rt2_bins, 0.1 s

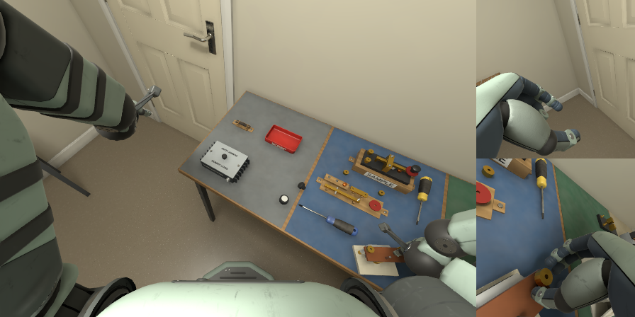R 219 -477 87, 0 0 -100, 33 -94 0, 28, tips 13 19 105, 20 60 105, 5 59 105, -9 34 55. L 541 262 329, 53 -19 -83, -56 -81 -18, 18, tips 13 -18 105, 13 -61 106, 6 -37 62, -9 -34 55. Base. Head 0 58. Camera 123 -2 746, 53 0 -85, 0 -100 0

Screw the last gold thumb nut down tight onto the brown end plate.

0 128 127 127 128 128 141 167 128 128 128 128 128 128 128 128 128 128 128 128 128 128 128 128 128 128 198 128 128 128 128 128 128 128 128 128 128 128 128 128 128 128 128 128
